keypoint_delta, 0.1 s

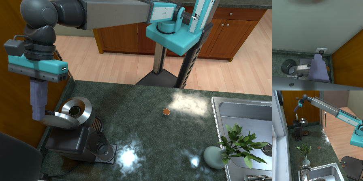R -286 387 178, -22 77 -60, -97 -12 21, 0. Camera 833, -1 83 56, 100 2 0

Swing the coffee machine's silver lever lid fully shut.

R501501524506507506506507505
